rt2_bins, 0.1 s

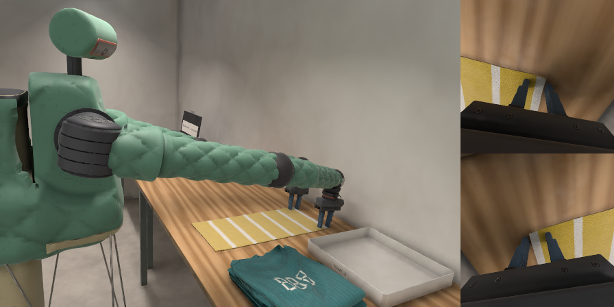R 1028 -8 15, -12 0 -99, -99 -1 12, 33. L 1025 209 15, -11 0 -99, 99 1 -11, 32. Base. Camera 29 -1081 644, 43 87 -23, 90 -43 5

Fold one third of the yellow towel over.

0 127 128 128 128 128 128 190 128 128 128 128 128 128 190 128 128 128
